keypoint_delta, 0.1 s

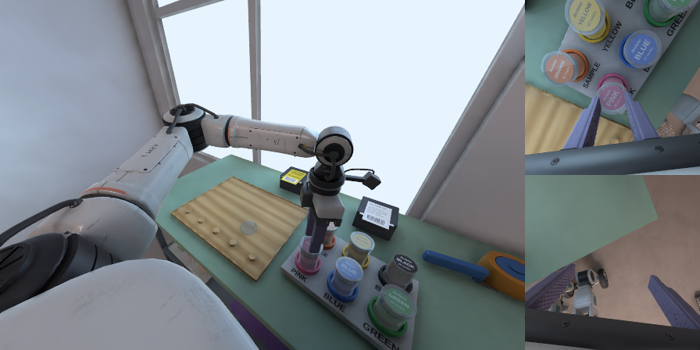R 462 229 -206, 0 100 0, 31 0 -95, 128. L 130 379 303, 0 100 0, -5 0 -100, 41. Base. Camera 502, 0 52 86, 100 0 0

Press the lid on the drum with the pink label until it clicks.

R500500500 L500502500 B500500500
